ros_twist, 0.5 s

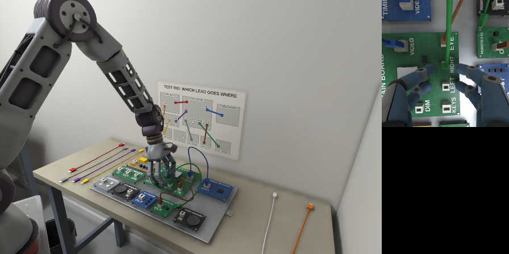R 792 35 47, 9 -28 -96, -91 -41 4, 36, tips 18 -26 147, 18 26 146, -18 27 147, -18 -35 146. Base. Camera 435 -581 531, 57 74 -35, 80 -60 3

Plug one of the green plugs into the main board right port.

twist: {linear: {x: -0.020, y: 0.053, z: 0.115}, angular: {x: 0.00, y: -0.02, z: -0.03}}
gripper: {position: 0.037}
thumb: {thumb_x: 0.000, thumb_y: 0.000, thumb_z: 0.000}
index: {index_x: 0.000, index_y: 0.000, index_z: 0.000}
middle: {middle_x: 0.000, middle_y: 0.000, middle_z: 0.000}
ring: {ring_x: 0.000, ring_y: 0.009, ring_z: 0.000}
cmd_vel: {linear: {x: 0.000, y: 0.000}, angular: {z: 0.000}}
